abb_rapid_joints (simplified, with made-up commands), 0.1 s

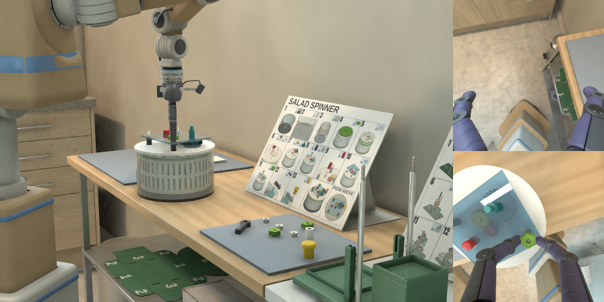R joints 105 36 -124 109 -62 3 -48, 364 -282 180, 0 0 -100, -88 -47 0, 23, tips 0 -20 147, 0 19 147. L joints 115 17 -126 116 -75 -9 -44, 419 272 251, 34 31 -89, 67 -74 0, 126, tips 0 95 133, 0 -94 134. Torso joints 635. Base. Camera -1197 -1069 500, 91 37 -21, 37 -93 -1
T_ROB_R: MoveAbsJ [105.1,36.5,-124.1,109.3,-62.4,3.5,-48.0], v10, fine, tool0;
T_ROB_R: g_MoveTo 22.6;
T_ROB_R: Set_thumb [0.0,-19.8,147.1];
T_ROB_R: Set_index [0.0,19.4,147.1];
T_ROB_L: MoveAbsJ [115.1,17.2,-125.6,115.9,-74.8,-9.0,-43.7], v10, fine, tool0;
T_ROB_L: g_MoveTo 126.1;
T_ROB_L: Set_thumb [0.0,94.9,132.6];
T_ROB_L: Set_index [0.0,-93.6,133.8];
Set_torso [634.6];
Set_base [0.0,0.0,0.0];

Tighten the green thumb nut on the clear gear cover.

T_ROB_R: MoveAbsJ [102.9,37.8,-120.5,109.1,-65.2,2.3,-22.0], v150, fine, tool0;
T_ROB_R: g_MoveTo 4.5;
T_ROB_R: Set_thumb [0.0,1.5,137.0];
T_ROB_R: Set_index [0.0,-7.6,133.5];
T_ROB_L: Set_index [0.0,-94.6,133.1];
